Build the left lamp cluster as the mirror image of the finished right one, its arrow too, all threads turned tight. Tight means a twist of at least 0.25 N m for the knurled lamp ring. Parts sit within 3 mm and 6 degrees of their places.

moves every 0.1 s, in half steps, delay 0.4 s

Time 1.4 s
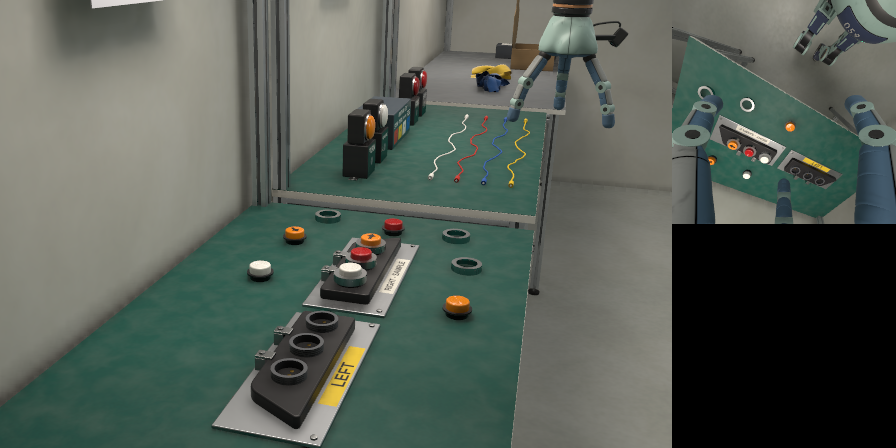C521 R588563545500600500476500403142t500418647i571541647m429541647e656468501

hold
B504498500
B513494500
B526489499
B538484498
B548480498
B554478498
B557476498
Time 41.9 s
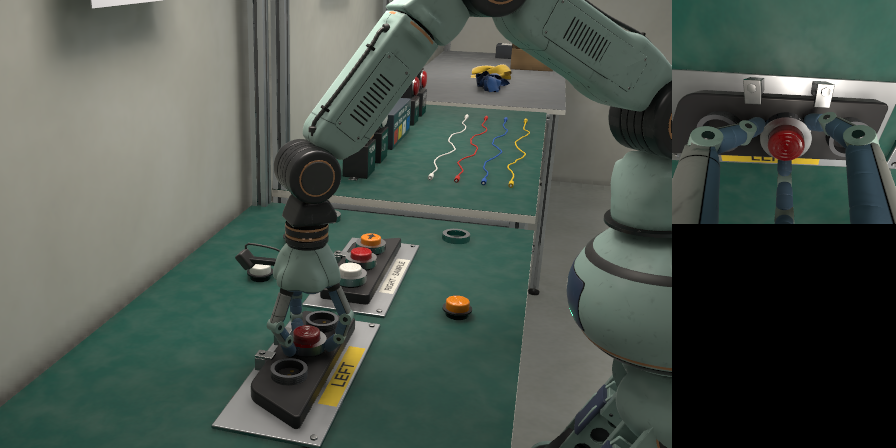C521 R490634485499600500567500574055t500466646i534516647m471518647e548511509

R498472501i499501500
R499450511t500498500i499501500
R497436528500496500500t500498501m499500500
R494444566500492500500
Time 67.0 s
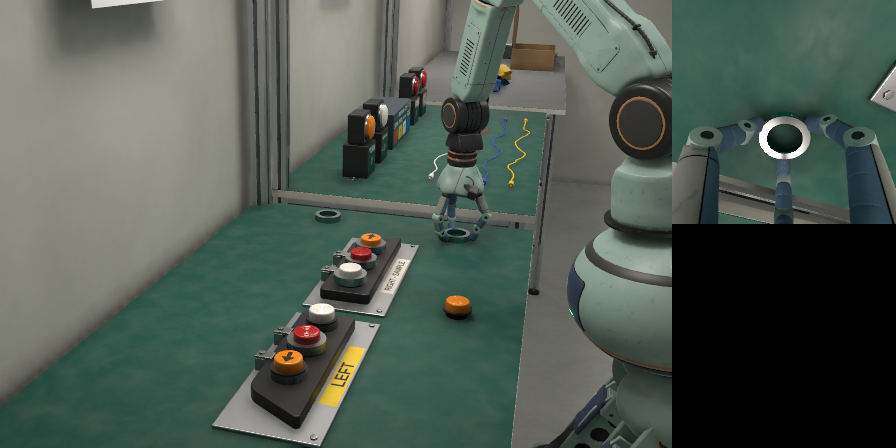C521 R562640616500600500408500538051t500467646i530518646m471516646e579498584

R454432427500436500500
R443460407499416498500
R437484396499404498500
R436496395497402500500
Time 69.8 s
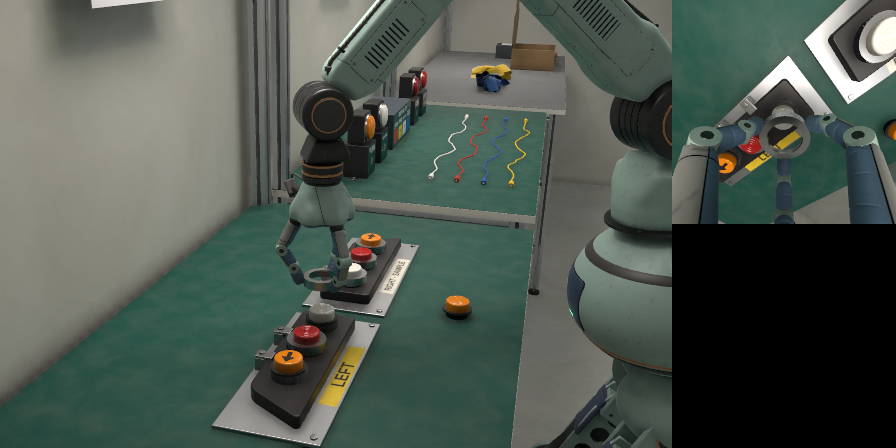C521 R495618504500600500600500506051t500467646i531517646m472516646e556497520

R499536496503500500500
R500542497
R500542497501500502500
R500534500
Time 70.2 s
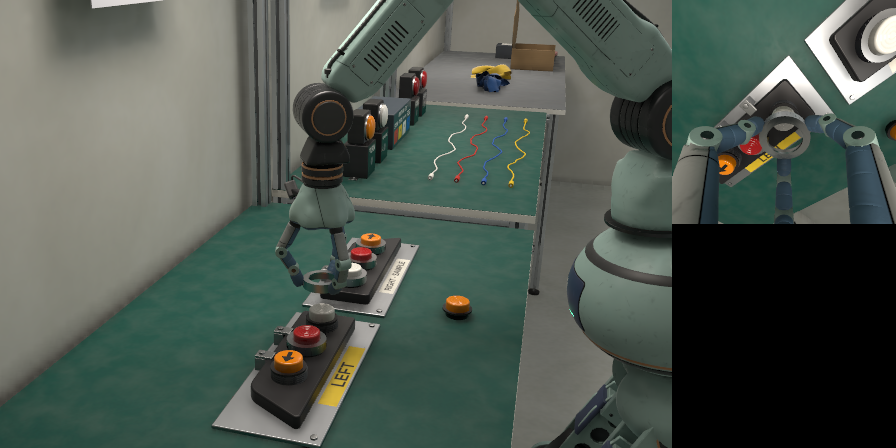C521 R495621504500600500600500506051t500467646i531517646m472516646e555498520

R500524500
R500516500
R500512500
R501510502
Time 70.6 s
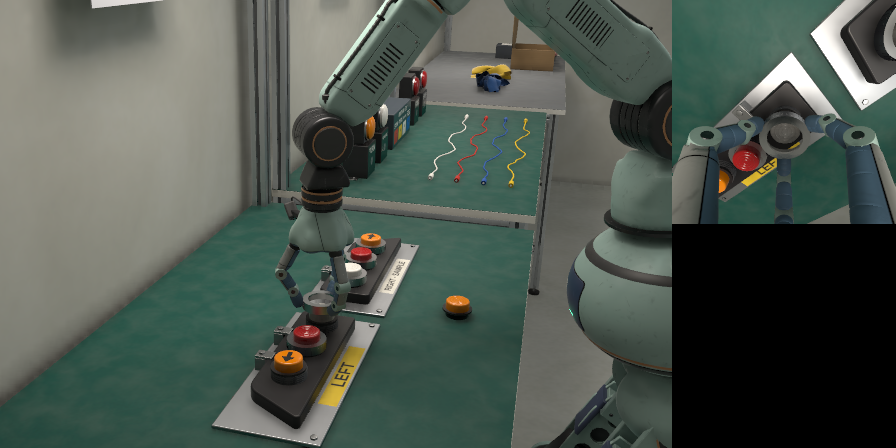C521 R494630503500600502600500506051t500467646i531517646m472516646e552503519

R500508500
R500508500
hold
Ri478486490m518489493
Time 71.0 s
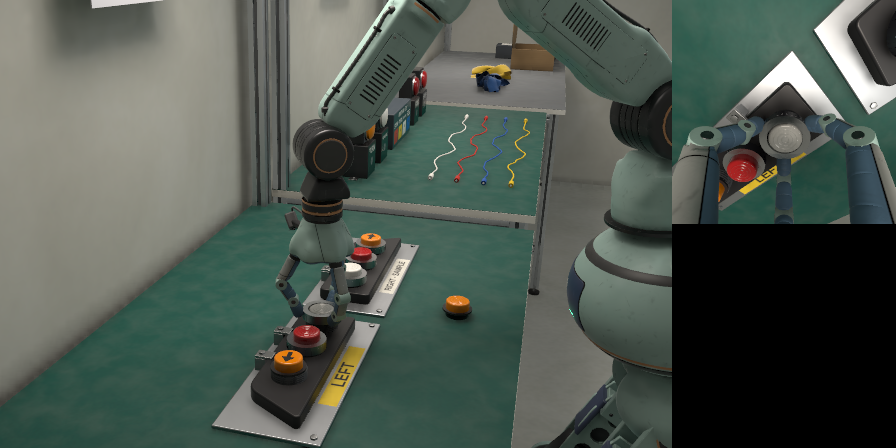C521 R494632503499600501600501506051t500467646i531517646m472516646e550505518

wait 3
R499502498500532500500
R499502498502566499500
R500502500502588499500
R500502500500600500500
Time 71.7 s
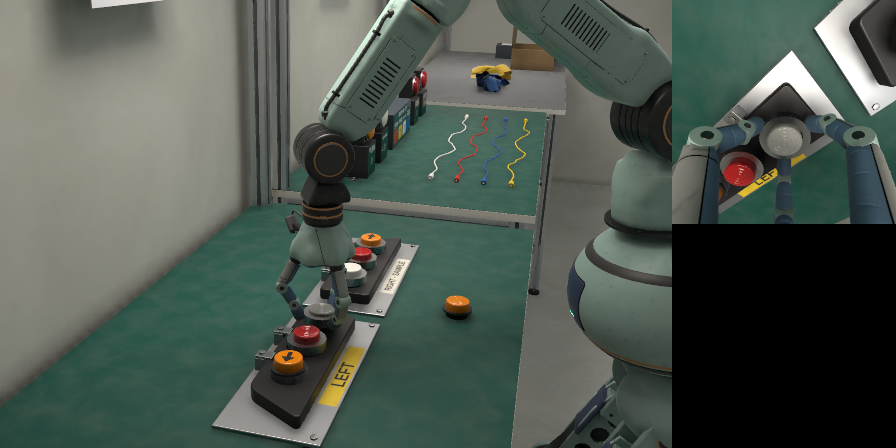C521 R495633503499600501600501506051t500467646i531517646m472517646e550505518

R500502500500606500500
R500502500502610499500
R500502500502610499500
R500502500500608500500
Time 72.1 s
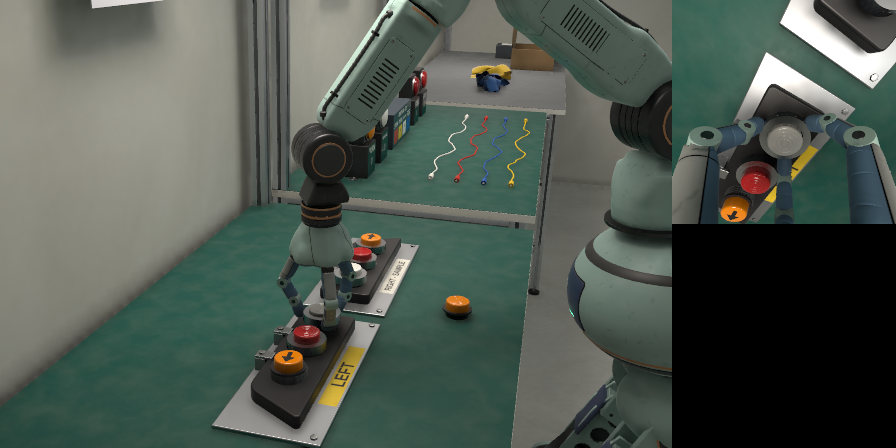C521 R494633503500600502590500457051t500467646i531517646m472517646e550506518

R502502499500608500500
R500502497500610500500
R500502497500608500500
R500502497500608500500
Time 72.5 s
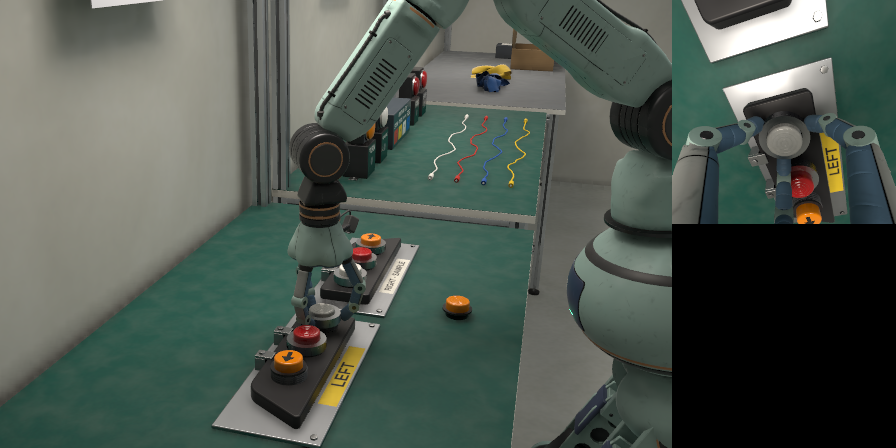C521 R494633503502600501522500402051t500466646i531516646m472516646e549506519

R500502497500608500500t501517495i479488491m518491494
R500502497500608500500
R500502497499608498500
R500502497499608498500
